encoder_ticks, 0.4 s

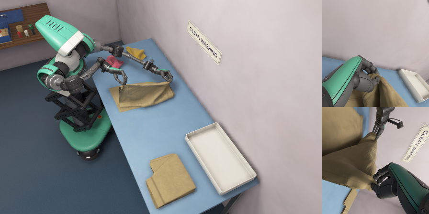R joints 126 19 -104 122 -137 95 -142, 499 -16 1046, 62 -63 -47, 71 70 0, 0, tips 18 46 121, 22 62 127, 4 59 126, -12 53 122, -27 55 110. L joints 60 39 -47 74 20 -24 117, 780 230 944, 67 -68 -31, -71 -70 0, 0, tips 16 -45 121, 21 -61 125, 4 -59 125, -13 -54 122, -28 -56 109. Torso joints 203. Base. Camera 1150 -1123 2320, -19 60 -77, 94 33 2
3480,2265,865,3437,490,3126,428,0,18,46,121,22,62,127,4,59,126,-12,53,122,-27,55,110,2732,2493,1517,2887,2276,1776,3378,0,16,-45,121,21,-61,125,4,-59,125,-13,-54,122,-28,-56,109,203,0,0,2048

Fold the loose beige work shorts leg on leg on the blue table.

3481,2270,865,3436,490,3123,424,0,20,70,108,20,39,117,4,49,121,-12,53,122,-27,55,110,2733,2492,1517,2886,2276,1775,3377,0,19,-69,108,20,-41,117,4,-50,121,-13,-55,122,-28,-56,109,203,0,0,2048
